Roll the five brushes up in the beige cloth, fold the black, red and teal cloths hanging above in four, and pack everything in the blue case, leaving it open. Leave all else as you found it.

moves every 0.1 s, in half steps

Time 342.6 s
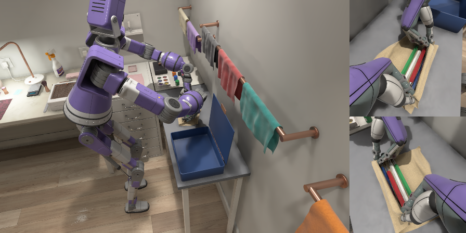C541 R501754535435575488549554569000t514538626i521549625m504550626r487547621e484680464 L494754574434574489437453562000t515460625i522448626m504452626r488453622e446683617

R504498499489506526500 L506498502497500526500
R504498499489506526500 L506500502498500525500
R504498499489506524500 L504498501496500524500
R503498499491504518500 L503500503497500520500
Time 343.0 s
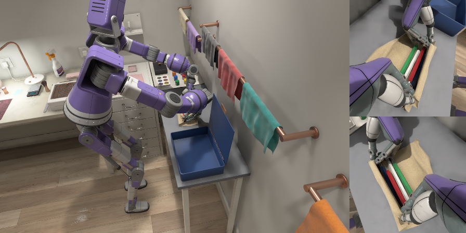C541 R502753534422561487541567562000t514538626i521549625m504550626r487547621e485680474 L494754574422561486446444563000t515460625i522448626m504452626r488453622e454683609

R502498501496502511500 L502498501500500513500
R500500500498502506500 L500500500500502506500
hold
R500500500
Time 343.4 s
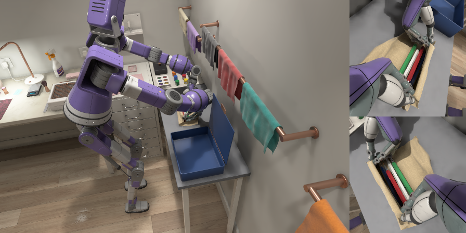C541 R502753534418556487538570560000t514538626i521549625m504550626r487547621e485680477 L494753574418556486450442564000t515460625i522448626m504452626r488453622e457683605

hold
hold
hold
hold
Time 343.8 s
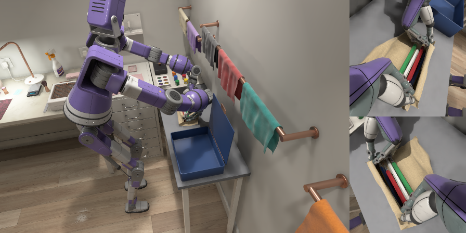C541 R502753535418556487538570560000t514538626i521549625m504550626r487547621e485680477 L495753575418556486450442564000t515460625i522448626m504452626r488453622e457683605

hold
hold
hold
hold
